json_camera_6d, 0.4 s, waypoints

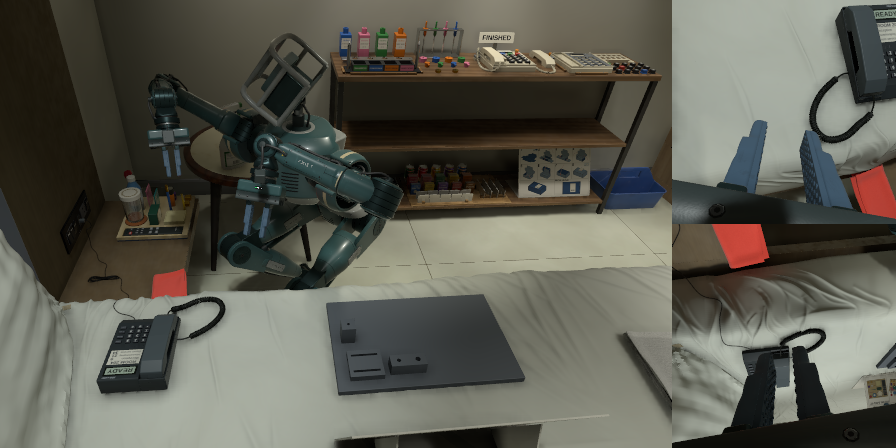R -463 -147 1418, 12 99 5, 96 -13 25, 16. L -198 18 1215, -17 99 4, -97 -17 18, 30. Base. Camera 1547, 4 -81 -59
{"right": {"position": [-0.463, -0.147, 1.418], "rotation": [-0.254, -0.016, 0.967, 0.960, -0.125, 0.250], "gripper": 0.016}, "left": {"position": [-0.198, 0.018, 1.215], "rotation": [-0.185, 0.005, -0.983, -0.968, -0.172, 0.181], "gripper": 0.030}, "base": [0.000, 0.000, 0.000]}

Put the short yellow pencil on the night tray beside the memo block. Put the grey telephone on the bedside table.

{"right": {"position": [-0.463, -0.148, 1.418], "rotation": [-0.254, -0.014, 0.967, 0.960, -0.124, 0.250], "gripper": 0.016}, "left": {"position": [-0.198, 0.018, 1.215], "rotation": [-0.185, 0.005, -0.983, -0.969, -0.170, 0.181], "gripper": 0.030}, "base": [0.003, 0.000, 0.068]}
